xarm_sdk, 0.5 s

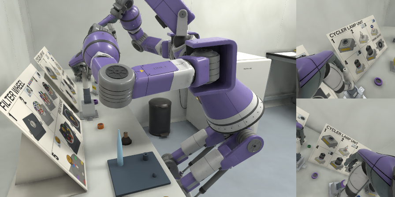R 454 -268 304, 0 0 -100, 100 0 0, 81, tips 15 -2 124, 24 91 125, 6 96 125, -10 40 66. L 528 -35 187, -5 -36 -93, -98 18 -1, 11, tips 14 -29 124, 15 -65 125, 7 -45 63, -11 -43 56. Base. Camera 335 871 423, -8 -93 -36, -100 9 0
right.set_servo_cartesian([453.9, -268.3, 303.6, 179.9, 0.0, 90.0])
right.set_gripper_position(713)
right.move_thumb(15.2, -1.9, 124.3)
right.move_index(24.0, 91.5, 125.4)
right.move_middle(6.1, 95.9, 125.3)
right.move_ring(-9.7, 40.4, 66.4)
left.set_servo_cartesian([527.8, -35.1, 186.7, -179.4, -21.1, -100.4])
left.set_gripper_position(95)
left.move_thumb(14.5, -29.5, 124.2)
left.move_index(15.1, -65.3, 125.3)
left.move_middle(6.8, -45.1, 62.6)
left.move_ring(-10.7, -43.4, 55.5)
base.move(0.0, 0.0, 0.0)

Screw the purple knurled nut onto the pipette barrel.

right.set_servo_cartesian([453.9, -268.3, 303.6, 180.0, 0.0, 90.0])
right.set_gripper_position(457)
right.move_thumb(15.2, 13.7, 124.4)
right.move_index(24.0, 79.4, 125.5)
right.move_middle(6.0, 79.2, 125.4)
right.move_ring(-9.7, 40.4, 66.3)
left.set_servo_cartesian([527.1, -34.0, 238.6, -179.4, -21.0, -100.4])
left.set_gripper_position(191)
left.move_thumb(14.5, -21.3, 124.1)
left.move_index(15.1, -72.3, 125.3)
left.move_middle(6.8, -43.1, 69.6)
left.move_ring(-9.7, -40.4, 61.5)
base.move(-0.1, -0.1, 0.0)
